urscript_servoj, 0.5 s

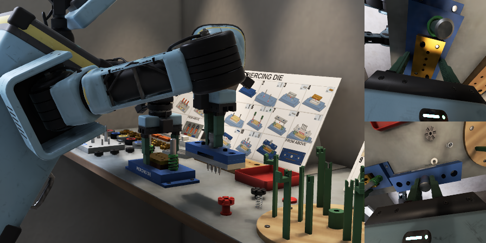R joints 146 54 -100 121 106 -91 61, 436 -237 143, 1 0 -100, 8 -100 0, 24. L joints 123 21 -90 113 -90 89 6, 418 32 49, 0 -1 -100, 100 7 0, 75. Torso joints 324. Base. Camera -185 -1345 384, 43 89 -15, 90 -44 0
servoj([2.5485, 0.9432, -1.7475, 2.1097, 1.8470, -1.5832, 1.0692]) # right
rq_move(199) # right
servoj([2.1433, 0.3638, -1.5702, 1.9737, -1.5654, 1.5609, 0.1108]) # left
rq_move(81) # left
set_torso([0.324])
set_base([0.000, 0.000, 0.0000])

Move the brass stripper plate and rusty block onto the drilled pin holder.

servoj([2.5584, 0.9412, -1.7399, 2.1072, 1.8590, -1.5934, 1.0705]) # right
rq_move(254) # right
servoj([2.1323, 0.3659, -1.5788, 1.9782, -1.5806, 1.5525, 0.1133]) # left
set_base([0.000, 0.000, 0.0001])
